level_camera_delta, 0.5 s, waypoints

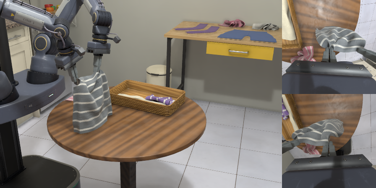R -275 501 1352, 13 97 21, -52 24 -82, 2. L -198 501 1466, -13 97 -21, -52 -24 -82, 2. Camera 731, 0 39 92, 100 0 0

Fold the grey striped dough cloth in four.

R498460496500492500498 L489460500500493500498
